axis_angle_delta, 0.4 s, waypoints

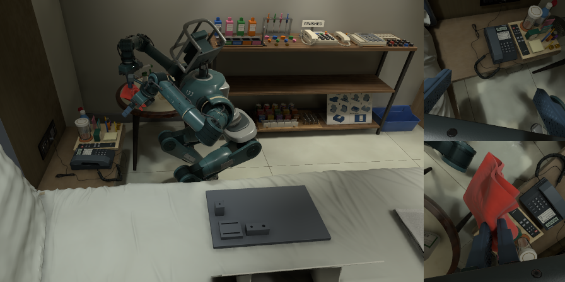R 360 -167 813, 1 1 -100, 73 68 1, 9. L 410 135 852, 46 -46 -76, -71 -71 0, 110. Base. Camera 590 1354 1547, -34 -73 -59, -92 40 4

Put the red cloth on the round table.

right position: 0.1 0.1 0.0; rotation: -0.80 -0.60 -0.08 0.4; gripper: 0.8
left position: 0.1 0.0 0.0
base: -1.4 0.6 -6.5
